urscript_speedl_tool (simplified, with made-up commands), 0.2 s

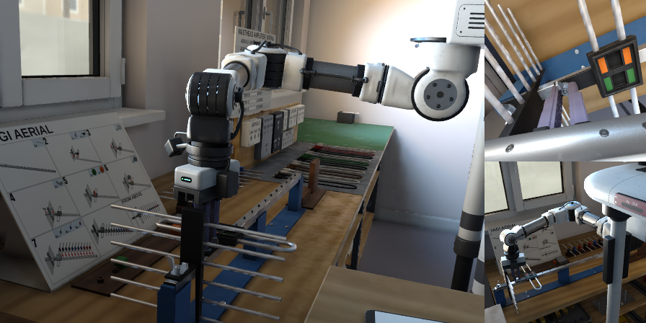R -41 279 708, 0 100 0, 51 0 86, 11. Base. Camera 410, 1 21 98, 100 -6 0

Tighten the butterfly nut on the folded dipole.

speedl(in_tool([0.001, 0.002, 0.001, 0.00, -0.01, 2.25]), a=5)
rq_move(255)
set_base([0.000, 0.000, 0.00])
